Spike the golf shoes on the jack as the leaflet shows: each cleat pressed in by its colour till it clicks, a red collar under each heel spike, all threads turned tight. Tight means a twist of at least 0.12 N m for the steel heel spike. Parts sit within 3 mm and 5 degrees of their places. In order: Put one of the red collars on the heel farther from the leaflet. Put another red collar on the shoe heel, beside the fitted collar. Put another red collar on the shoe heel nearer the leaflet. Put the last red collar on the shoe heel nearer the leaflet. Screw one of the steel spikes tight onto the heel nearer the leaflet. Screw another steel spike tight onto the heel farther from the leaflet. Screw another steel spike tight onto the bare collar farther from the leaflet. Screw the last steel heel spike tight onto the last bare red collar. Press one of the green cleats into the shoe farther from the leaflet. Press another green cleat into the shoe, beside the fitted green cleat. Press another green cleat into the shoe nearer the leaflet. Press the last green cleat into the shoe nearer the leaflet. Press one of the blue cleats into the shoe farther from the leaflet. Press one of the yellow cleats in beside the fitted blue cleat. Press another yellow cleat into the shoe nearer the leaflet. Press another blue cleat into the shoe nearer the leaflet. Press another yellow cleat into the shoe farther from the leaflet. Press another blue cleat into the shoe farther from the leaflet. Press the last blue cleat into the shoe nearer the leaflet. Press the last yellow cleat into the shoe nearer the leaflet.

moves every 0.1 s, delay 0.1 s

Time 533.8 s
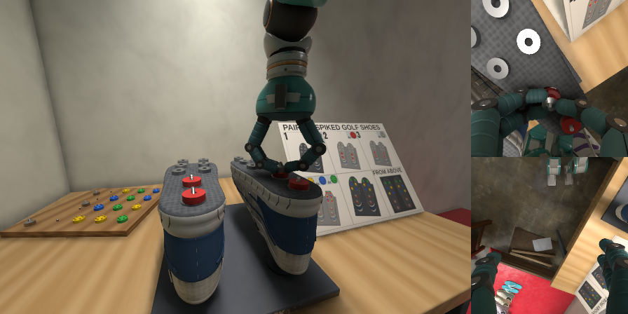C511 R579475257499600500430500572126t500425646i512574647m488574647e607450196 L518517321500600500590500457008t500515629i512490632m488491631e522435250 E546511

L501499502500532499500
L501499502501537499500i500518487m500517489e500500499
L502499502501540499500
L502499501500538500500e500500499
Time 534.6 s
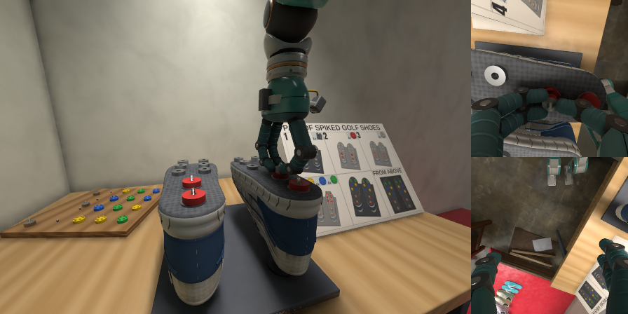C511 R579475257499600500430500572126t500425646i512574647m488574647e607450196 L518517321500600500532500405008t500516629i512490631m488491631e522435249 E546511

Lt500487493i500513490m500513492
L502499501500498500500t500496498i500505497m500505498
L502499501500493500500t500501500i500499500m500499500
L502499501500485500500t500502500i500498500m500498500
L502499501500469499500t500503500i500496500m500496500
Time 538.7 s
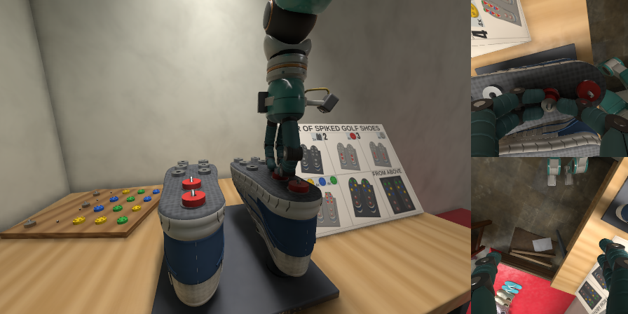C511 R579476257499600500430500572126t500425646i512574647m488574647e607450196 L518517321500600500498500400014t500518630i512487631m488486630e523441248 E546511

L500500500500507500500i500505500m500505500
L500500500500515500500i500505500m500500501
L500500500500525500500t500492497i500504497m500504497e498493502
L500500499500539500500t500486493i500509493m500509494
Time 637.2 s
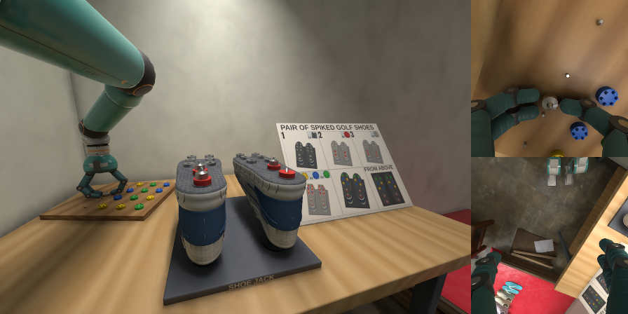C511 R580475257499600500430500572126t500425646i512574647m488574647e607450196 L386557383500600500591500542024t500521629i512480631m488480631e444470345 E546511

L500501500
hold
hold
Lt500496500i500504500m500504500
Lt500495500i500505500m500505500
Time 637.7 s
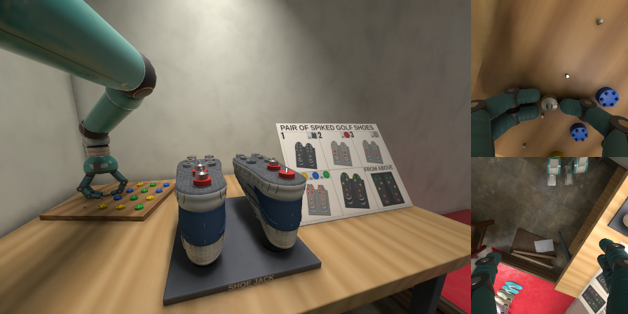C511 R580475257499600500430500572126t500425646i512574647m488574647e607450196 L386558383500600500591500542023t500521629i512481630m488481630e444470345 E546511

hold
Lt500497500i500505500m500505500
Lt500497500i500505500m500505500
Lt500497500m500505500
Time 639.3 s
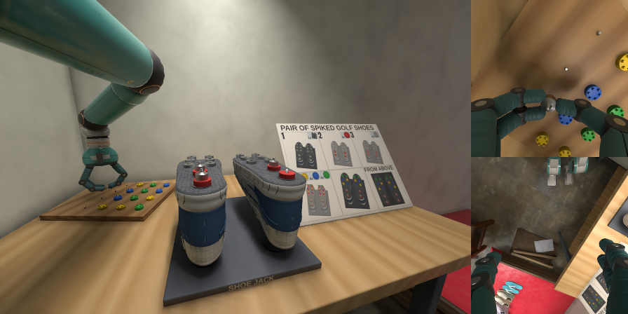C511 R579475257499600500430500572126t500425646i512574647m488574647e607450196 L389549381500600501575500566010t500515629i512487631m488488630e451467345 E546511

L545467480500461500500
L548464478500460500500t500497499
L548464477499461500500i500503498
L548465478499461500500
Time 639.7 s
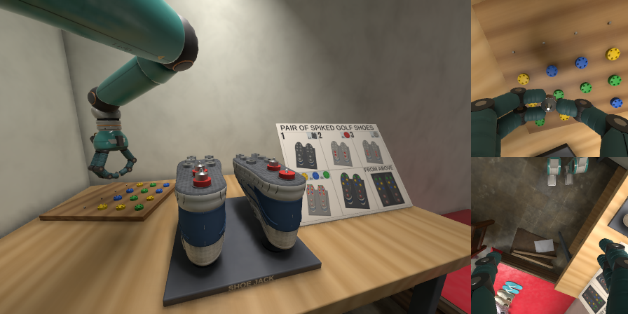C511 R579475257499600500430500572126t500425646i512574647m488574647e607450196 L410533372500600501519499598010t500516629i512488630m488489630e477454338 E546511

L549466478499460500500m500502499
L549466478499461500500
L549465478499461500500
L549467477499461499500
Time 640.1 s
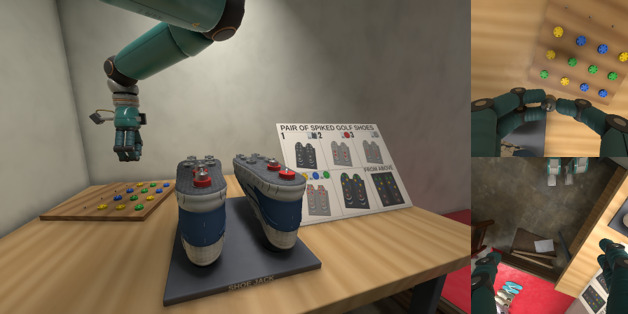C511 R579475257499600500430500572126t500425646i512574647m488574647e607450196 L428520364499600501467499594010t500515629i512487630m488489630e494448328 E546511

L551472476499460499500
L554480475499460500500
L556489474499461500500
L557495473499461499500e532508448
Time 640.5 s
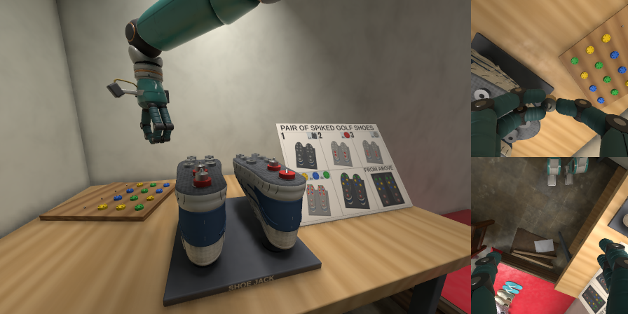C511 R579475257499600500430500572126t500425646i512574647m488574647e607450196 L451508353499600501419499559010t500515629i512487630m488489630e512447309 E546511

L558499473499460499500e527509445
L558500473499460500500e523515444
L558500474499461500500
L557500474499460499500
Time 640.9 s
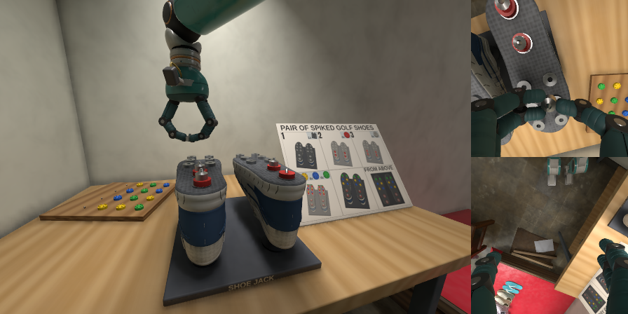C511 R579475257499600500430500572126t500425646i512574647m488574647e607450196 L476506342499600501400499504010t500515629i512487630m488489630e525452284 E546511

L555499474500461499500e507516450
L545500479500468499500e501496458
L535500484499476499500e495470467
L529500487500480500500e491461472
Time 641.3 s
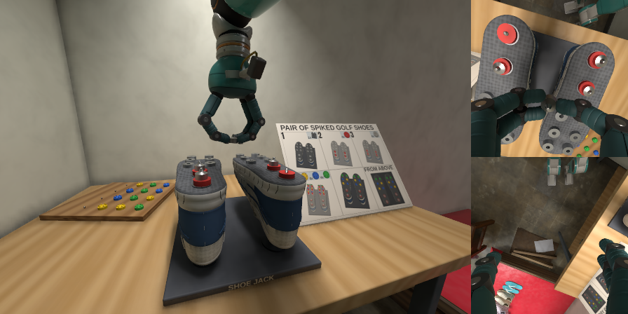C511 R579475257499600500430500572126t500425646i512574647m488574647e607450196 L499506331500600501413500451010t500515629i512487630m488489630e528457262 E546511

L529500488500479500500e490466476
L532501486500472500500e489471480
L533502485500465500500e490477481
L526505488500467499500e493485486
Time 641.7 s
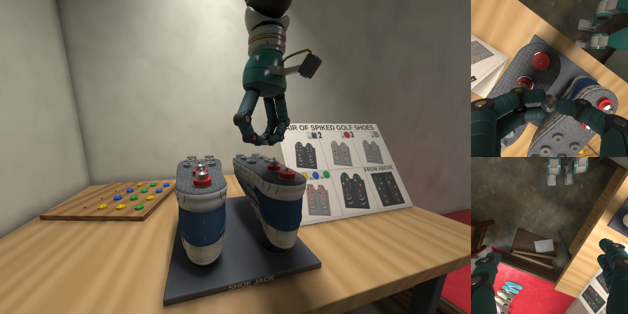C511 R579475257499600500430500572126t500425646i512574647m488574647e607450196 L513506325499600500435499424010t500515629i512487630m488489630e524443251 E546511

L517508492500474499500e497495493
L508504497500486499500e498496498
hold
L500500500
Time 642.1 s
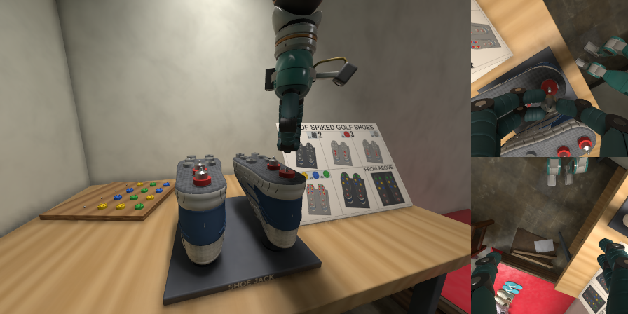C511 R579475257499600500430500572126t500425646i512574647m488574647e607450196 L521508321500600500468500405010t500515629i512487630m488489630e522439247 E546511

L500501500500500500500
hold
L500501500
L500509500
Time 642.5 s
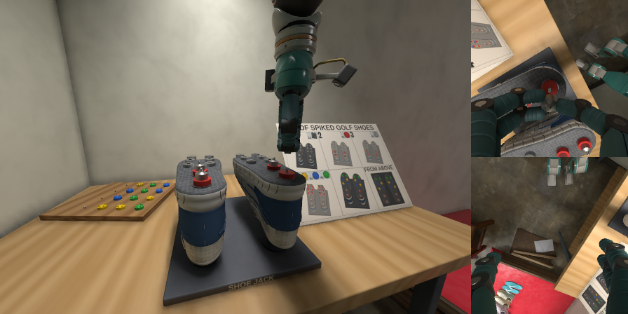C511 R580475257499600500430500572126t500425646i512574647m488574647e607450196 L521509321500600500468500405010t500515629i512487630m488489630e522439247 E546511

L500516500e502504502
L500516500e502504501
L500511500e501502502
L500507500
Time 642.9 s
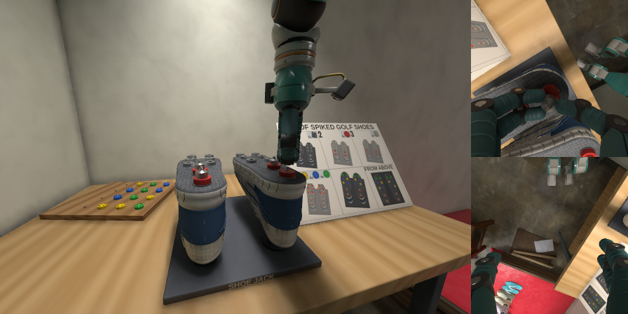C511 R579475257499600500430500572126t500425646i512574647m488574647e607450196 L521514321500600500468500405010t500515629i512488630m488489630e523440248 E546511

L500505500
L500506500
L500504500
L501502501t500497499
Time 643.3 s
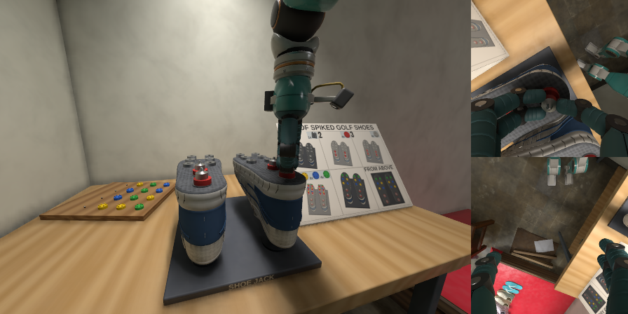C511 R580475257499600500430500572126t500425646i512574647m488574647e607450196 L521517321500600500468500405011t500516629i512488630m488489630e524441248 E546511

Li500503499
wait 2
L501501501500511500500t500494497i500504498m500503499
L501501501500525500500i500505498e498493503
L501501501500539500500t500493497
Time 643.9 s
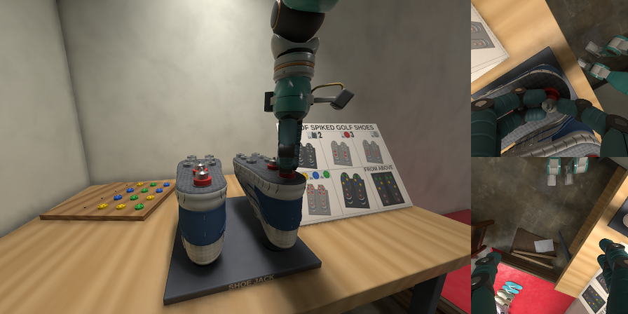C511 R580475257499600500430500572126t500425646i512574647m488574647e607450196 L521517321500600500462500407010t500516629i512488630m488489629e524441248 E546511

L501501500500550500500
L500501500499555500500e498490504
L500502501499556501500
L501501501500556500500e499496502
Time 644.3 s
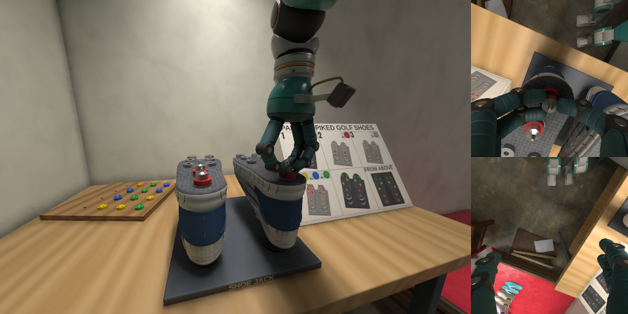C511 R580475257499600500430500572126t500425646i512574647m488574647e607450196 L521517321500600500412500452009t500515629i512489629m488490630e522437250 E546511

L501500501500556500500e500500500
L501501501500556500500e501502500
L501501500500556500500
L501501500500556500500e501500500
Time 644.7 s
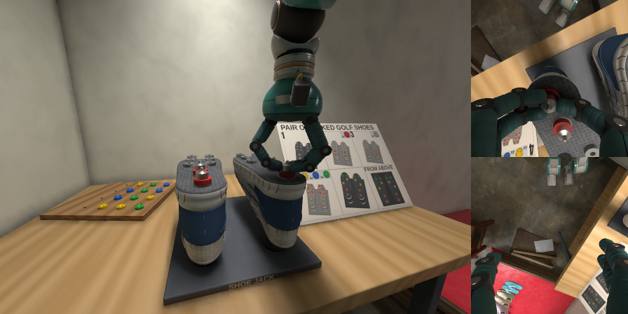C511 R580475257499600500430500572126t500425646i512574647m488574647e607450196 L521517321500600500406500534009t500515629i512489629m488490630e522436250 E546511

L501501500499555500500
L501501500500555501500e501502500
L500501500500556500500e501502499
L500501500500556500500e501502500
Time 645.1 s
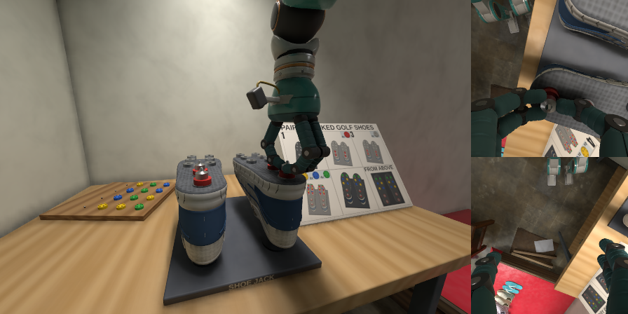C511 R580475257499600500430500572126t500425646i512574647m488574647e607450196 L521517321500600500472500596008t500514629i512489629m488490630e522436250 E546511

L501502500499555500500i500505498m500504498e501501501
L500501500499555500500
L500500500500556500500e501500500
L500500500500556500500
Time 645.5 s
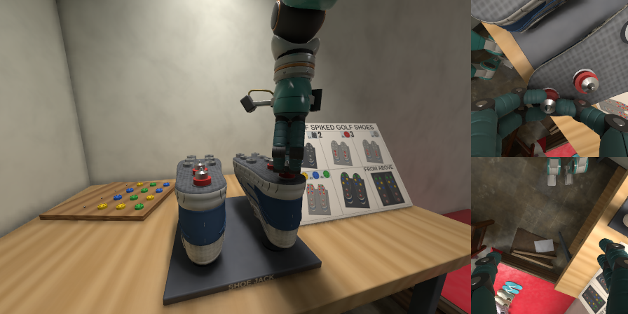C511 R580475257499600500430500572126t500425646i512574647m488574647e607450196 L521517321500600500543500590008t500514629i512489630m488490630e522436250 E546511

L500501500500555500500e501502500
L499501501500555500500
L499501501500555500500e501501500
L499500501500555500500e501502500
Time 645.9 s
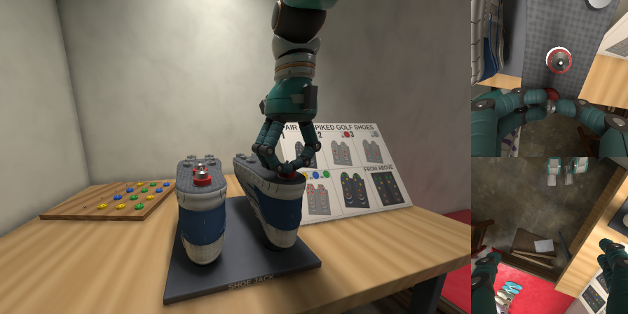C511 R580475257499600500430500572126t500425646i512574647m488574647e607450196 L521517321500600500596500528008t500515629i512489630m488490630e522436250 E546511

L499501501500555500500e501501500
L500501501500556500500e500500501
L500500501500556500500e500499501
L500500502499555500500e501499502
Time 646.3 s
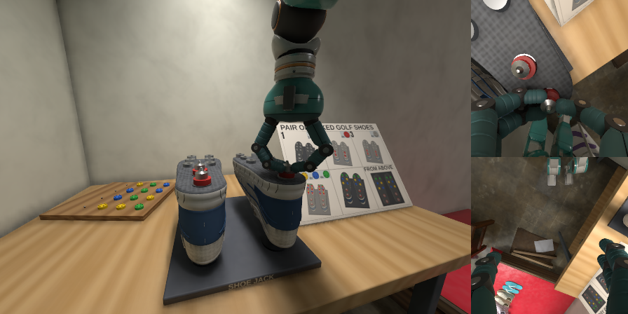C511 R580475257499600500430500572126t500425646i512574647m488574647e607450196 L521517321500600500585500448008t500515629i512489630m488490630e522436249 E546511

L500501502499551500500e501500502
L500501502500532500500
L500500502500512500500
hold
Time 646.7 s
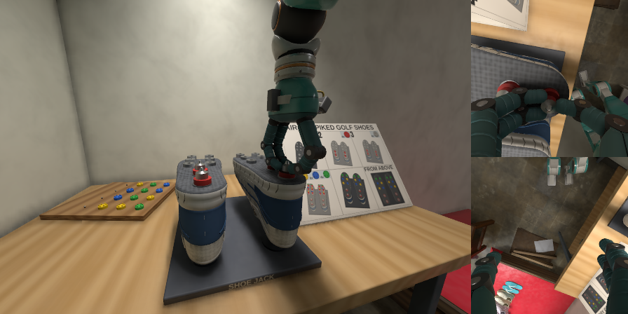C511 R580475257499600500430500572126t500425646i512574647m488574647e607450197 L521517321500600500533500406008t500515629i512489629m488490630e522436250 E546511

hold
Lt500494497i500503499m500503499
L500498502t500497499i500502500m500501500
L500496502500497500500t500501500i500500501m500499500
L501495502500492500500t500502500i500499500m500498500
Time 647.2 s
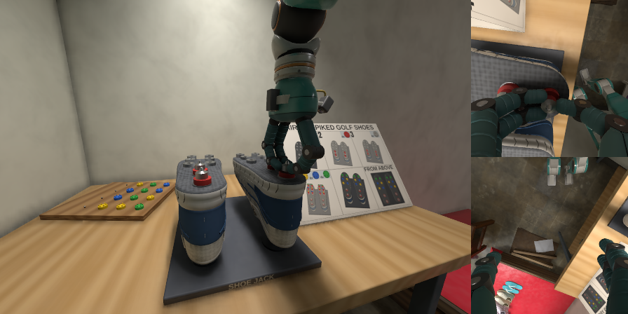C511 R580475257499600500430500572126t500425646i512574647m488574647e607450196 L521517321500600500531500405009t500515630i512489630m488490630e522436250 E546511

L501495501501485500500t500502499i500497499m500497499
L500494501501467500500t500503499i500496499m500496499
L500493501501449500500
L500498500500442500500t500501500i500497500m500496500
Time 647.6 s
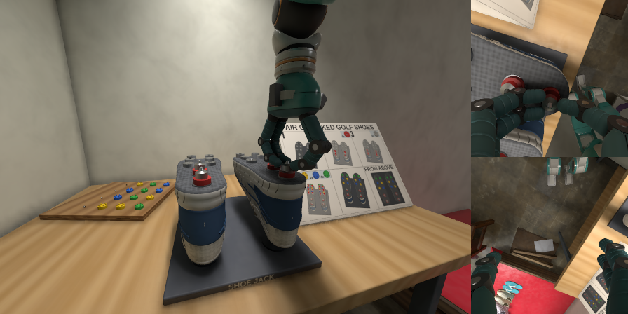C511 R579475257499600500430500572126t500425646i512574647m488574647e607450196 L521515321500600500555500417014t500518629i512487630m488487630e522437249 E546511

L500500500500441500500e502506499
L500501500500441500500t500499500i500498500e501503501
L500500500501441500500e500501500
L500500500501441500500e500501499
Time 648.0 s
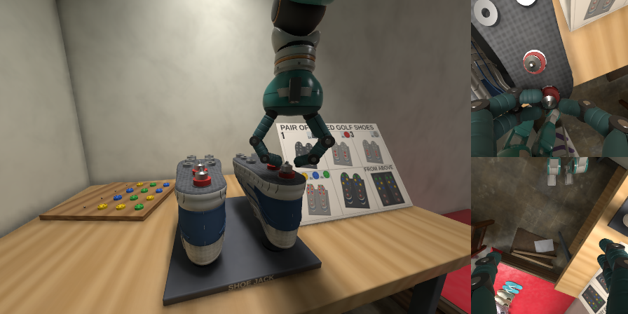C511 R579475257499600500430500572126t500425646i512574647m488574647e607450196 L521515321500600500599500490019t500519629i512484630m488483630e523440248 E546511

L500499500500441500500i500499501e500500501
L500500500500441500500e500500502
L500500500500441500500e500500501
L500501500500441500500e500499500
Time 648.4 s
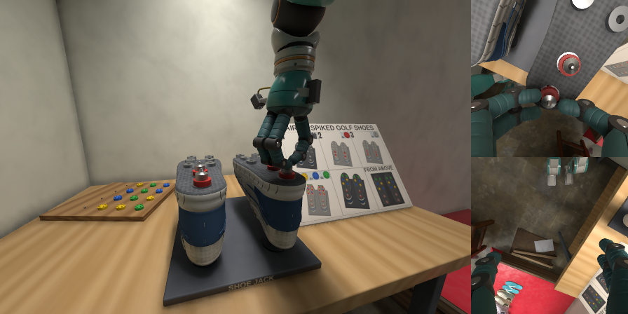C511 R579475257499600500430500572126t500425646i512574647m488574647e607450196 L521515321500600500571500571019t500519629i512482630m488483630e523441248 E546511

L500501500500441500500m500499501e500499499
L500499500501441500500e499498499
L500499500500441501500e500500499
L500500500500441500500e500500501
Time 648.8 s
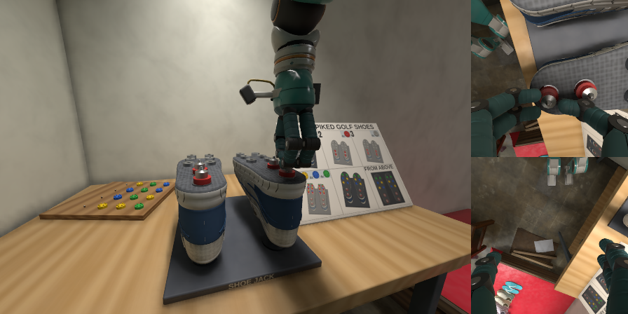C511 R579475257499600500430500572126t500425646i512574647m488574647e607450196 L521514321500600500489500599019t500519629i512482631m488483631e523439248 E546511

L500501500500441500500e500500502
L500500500500441500500e500500501
L500500500500441500500e500500501
L500500500500441500500e500500501
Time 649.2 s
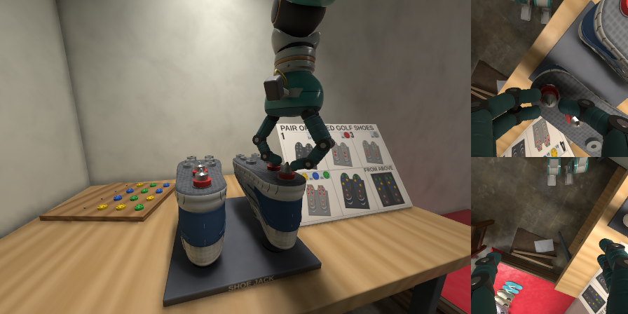C511 R579475257499600500430500572126t500425646i512574647m488574647e607450196 L521515321500600500416500554019t500519629i512482631m488482631e523440248 E546511

L500500500500441500500
L500501500500441500500
L500501500500441500500
L500500500501441500500
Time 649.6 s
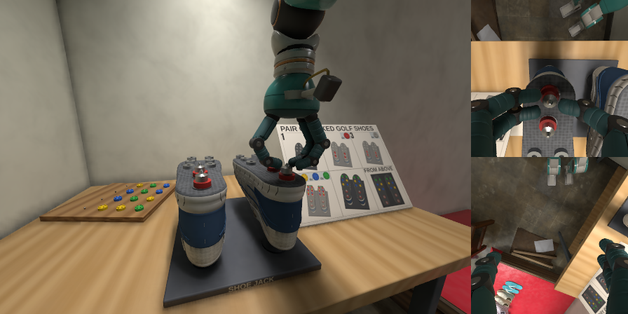C511 R579476257499600500430500572126t500425646i512574647m488574647e607450196 L521516321500600500409500458019t500519629i512482631m488482631e523442248 E546511

L500501500500441501500
L500503500500441500500
L500504500500445500500
L500502500500465500500
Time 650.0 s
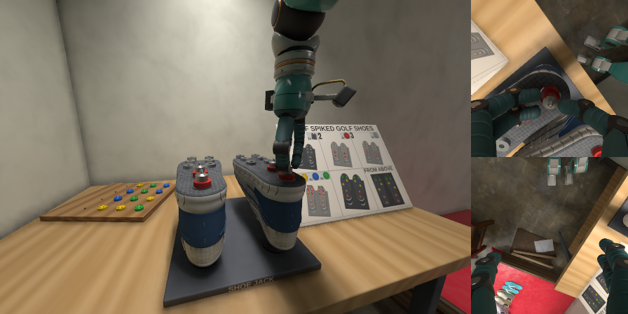C511 R579476257499600500430500572126t500425646i512574647m488574647e607450196 L521516321500600500465500406019t500519629i512482631m488482631e524442248 E546511

L500501500
L500501500501498500500
hold
hold
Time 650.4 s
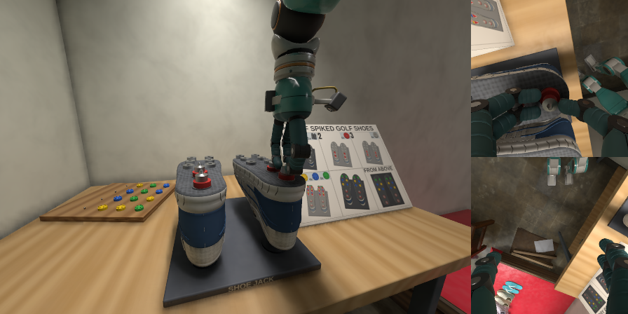C511 R579476257499600500430500572126t500425646i512574647m488574647e607450196 L521517321500600500496500400019t500519629i512482631m488483631e523442248 E546511

Lt500496501i500504500m500504500
L499500500499501500500t500495501i500505500m500505500
Lt500500501i500505500m500505500
L500500501500502500500t500502500i500505500m500505500
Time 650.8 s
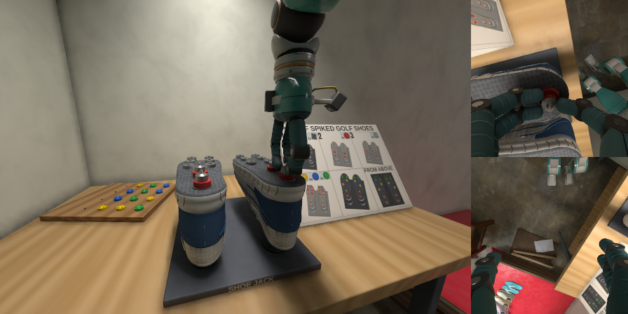C511 R579476257499600500430500572126t500425646i512574647m488574647e607450196 L521517321500600500495500400013t500517630i512486631m488486631e523442248 E546511

L500501501500504500500t500502499i500505500m500505500
L500501501500507500500i500505500m500505500e499495502
L500500500500515500500t500499499i500500499m500501499
L500500500500525500500t500496499i500501499m500501499
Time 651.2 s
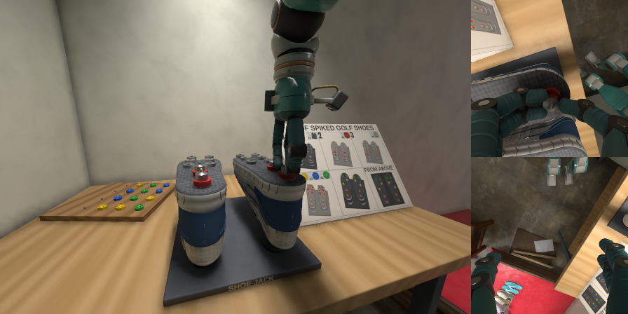C511 R580475257499600500430500572126t500425646i512574647m488574647e607450196 L521516322500600500486500401012t500519630i512490631m488490631e523440249 E546511

L500499499500540500500t500493497i500503497m500502497
L500500500500552500500m500503498e497490503
L500500500499556500500i500505498
L500500500499557500500i500506497m500504498
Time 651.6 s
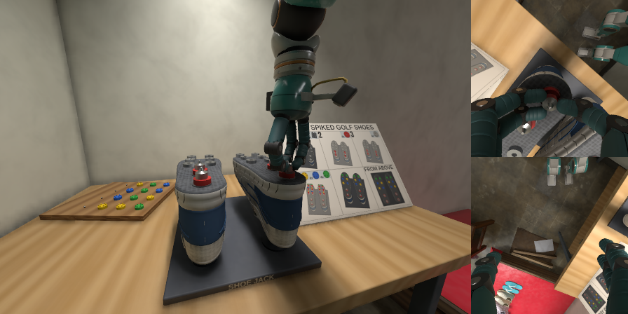C511 R580475257499600500430500572126t500425646i512574647m488574647e607450196 L521516321500600500429500429011t500517629i512488631m488490630e522437249 E546511

L500500500500558500500t500495498m500505498e499497500
L500500500500558500500t500494497i500507496m500505497e501501499
L500500500500558500500t500493497i500508496m500506497
L500500501500558500500e501501501
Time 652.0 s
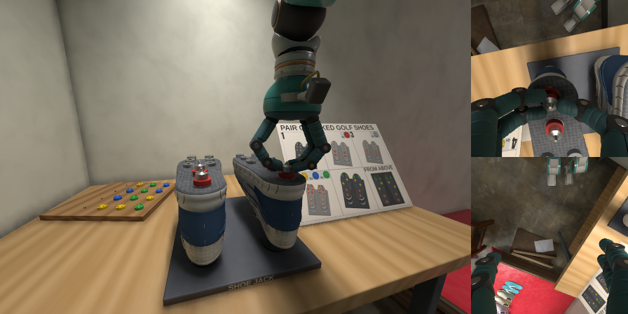C511 R580475257499600500430500572126t500425646i512574647m488574647e607450196 L521516321500600500400500509010t500517629i512488631m488490631e522436250 E546511

L499500501500558500500
L500500501500558500500e501501500
L500500501500558500500
L500500501500558500500e501501500
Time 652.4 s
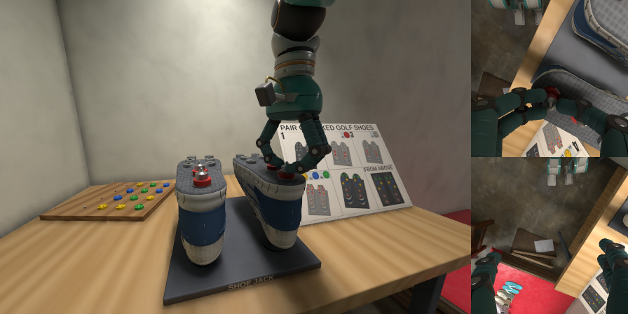C511 R579475257499600500430500572126t500425646i512574647m488574647e607450196 L521516321500600500452500588010t500516629i512488631m488490631e522435250 E546511

L500500501500557500500
L500500501500557500500e501502500
L500500502500558500500
L500500502500558500500e501501500
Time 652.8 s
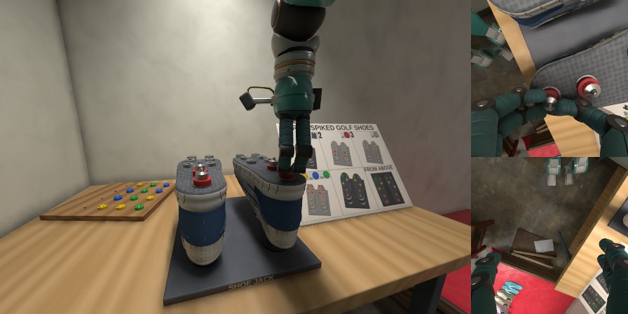C511 R580475257499600500430500572126t500425646i512574647m488574647e607450196 L521516321500600500526500597010t500516629i512488631m488490631e522435250 E546511

L500500502500558500500e501502499
L500500502500558500500e501501499
L500500502500558500500e500500500
L500500502500558499500e500500500
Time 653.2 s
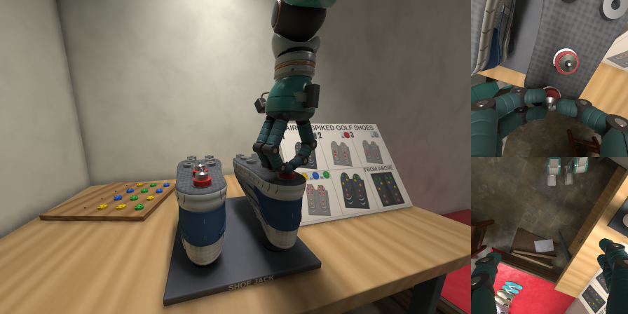C511 R579475257499600500430500572126t500425646i512574647m488574647e607450196 L521516321500600500591501542010t500516629i512488631m488490631e522436250 E546511

L501500502500558499500
L501500502500558499500e501500500
L501500502500557500500
L501500501500557500500t500495498i500509495e501501500
